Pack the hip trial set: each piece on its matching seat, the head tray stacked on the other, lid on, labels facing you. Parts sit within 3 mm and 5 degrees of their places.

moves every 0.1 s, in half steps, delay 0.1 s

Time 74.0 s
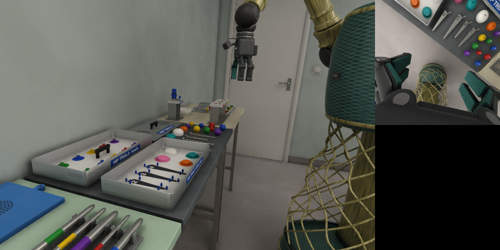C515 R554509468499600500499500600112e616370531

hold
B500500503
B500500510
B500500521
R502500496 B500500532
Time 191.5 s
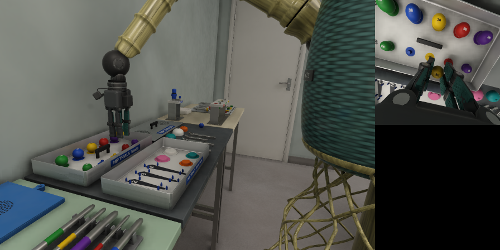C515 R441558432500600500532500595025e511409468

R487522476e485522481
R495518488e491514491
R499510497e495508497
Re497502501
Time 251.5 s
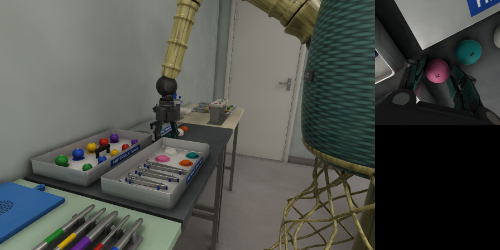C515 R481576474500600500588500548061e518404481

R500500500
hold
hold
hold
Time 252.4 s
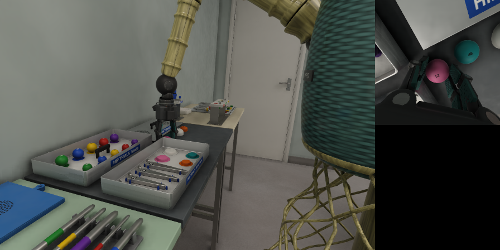C515 R481574474500600500588500548050e520402481

R502426472500514500500e540442486
R503434448501526498500e527448458
R500456427501532498500e509460431
R501476416501534498500e497474419
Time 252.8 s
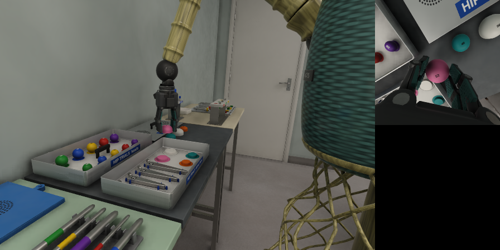C515 R481559469500600500592500539050e527391477

R503490412500536500500e489486412
R504498413500536500500e488492414
R504502413500534500500
R502506414500532500500
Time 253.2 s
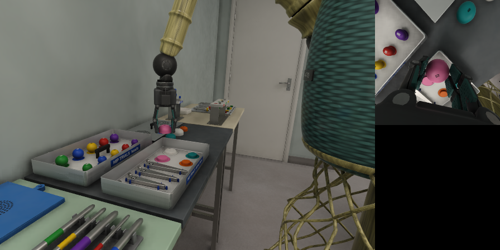C515 R482556448500600501599500510050e525387453

R502512423499528502500
R502518436499522502500
R500520458498514499500
R501520476498506499500
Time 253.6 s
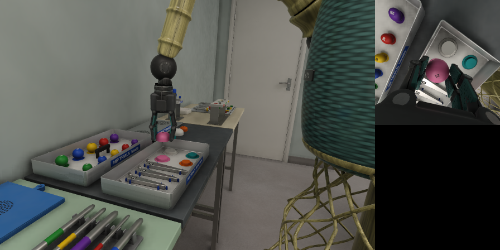C515 R482559434500600501600500492050e523388441

R501516489
R500510496
hold
hold
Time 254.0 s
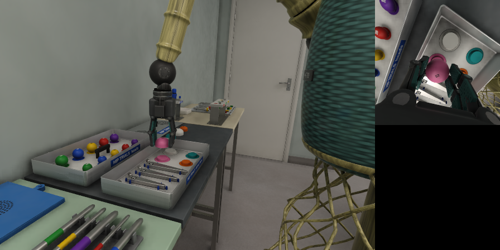C515 R482562430500600500599500490050e521391438

hold
hold
hold
R500512500
R499526502
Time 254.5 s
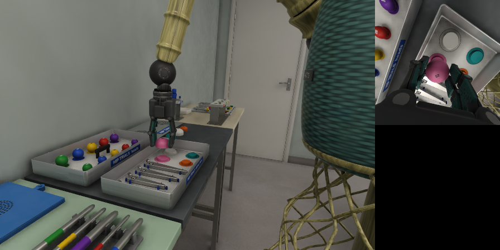C515 R482563431500600500599500490050e520392438

R499542502
R499548502
R502542501
R500530500
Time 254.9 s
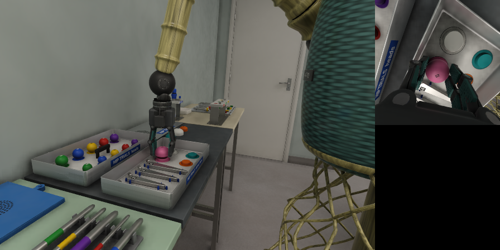C515 R482572431500600500599500490050e516397438

R500518500
R500510500
R500506500
hold
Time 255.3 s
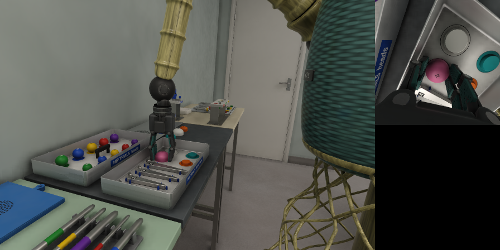C515 R482575431500600500599500490050e513401437

hold
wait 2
R500502500500500500510
R500502500500500500507
hold
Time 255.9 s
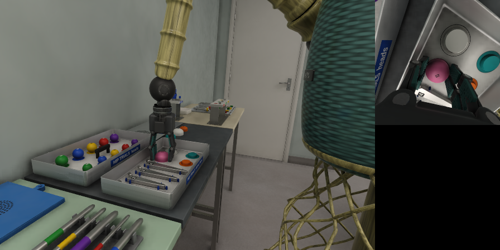C515 R482575431500600500599500490054e513401437

hold
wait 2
R500488500
R500472500
R502446501e530456512
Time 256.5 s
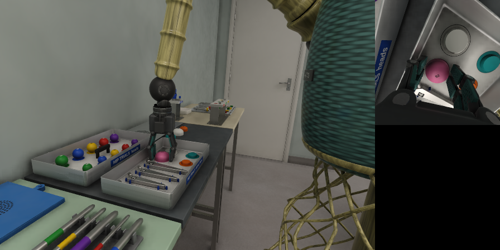C515 R482575431500600500599500490057e513401437

R502428505500498500500e541442520
R502430528500488500500e542446542
R502444555500476500500
R503466572501468498500
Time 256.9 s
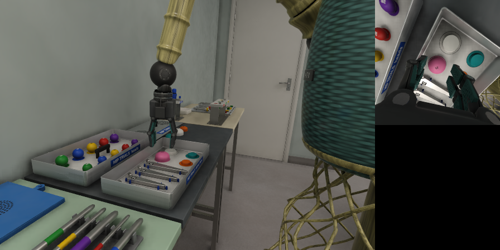C515 R482560435499600500600501496057e523388445

R503482577501464498500
R503494577500462500500
R503498577500462500500
R503500577500464500500
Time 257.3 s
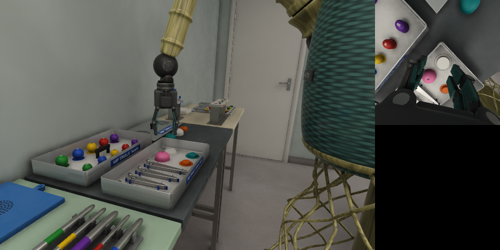C515 R482556449500600500598500519057e526387458

R503500577500464500500e517508588
R503500577500464500500
R504500578500464500500
R503500575500462500500
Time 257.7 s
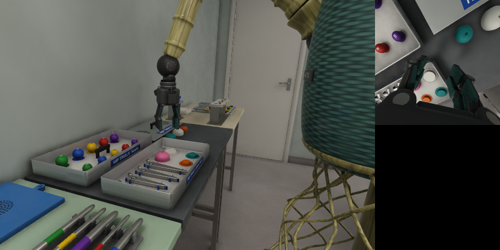C515 R483557466500600500589500545057e529388477

R502504574500464500500
R502508574503466499500
R503514571502470501500e521522570
R502518555500478500500e514526558
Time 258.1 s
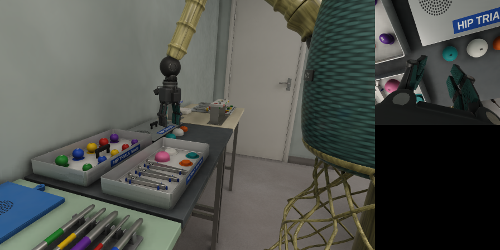C515 R484557483500600500574500567057e535391495

R501522538500488500500e501524534
R499520520e493516510
R501514507e493510501
Re495504497
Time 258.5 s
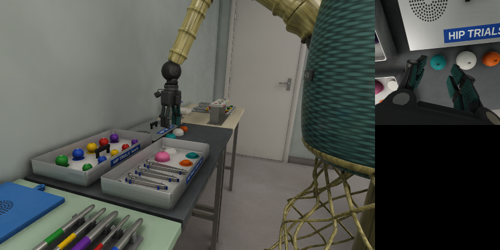C515 R484562492500600500566500575057e536396504

R501500498
hold
hold
hold
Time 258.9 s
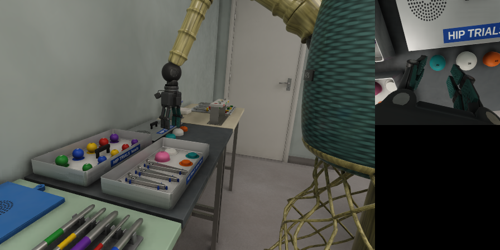C515 R484563492500600500566500575057e536397503

hold
R500510500
R500524500
R500540500
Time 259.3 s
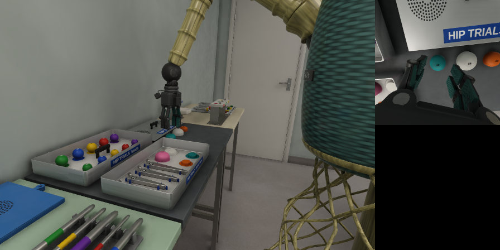C515 R484563492500600500566500575057e535397503

R500548500
R500544500
R500534500
R500520500
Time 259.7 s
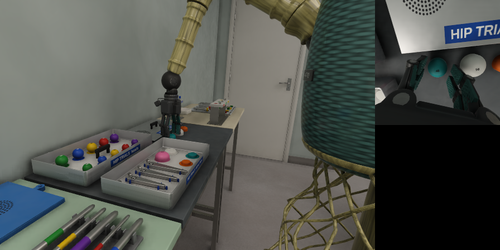C515 R484574492500600500566500575057e528405501

R501512498
hold
hold
R500500500500500500486
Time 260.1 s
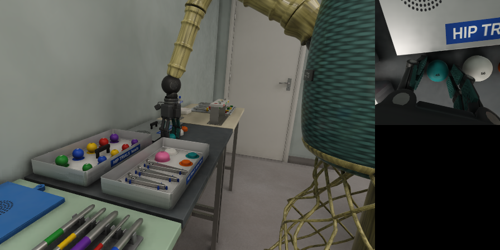C515 R484576492500600500566500575057e527406501

hold
hold
hold
hold
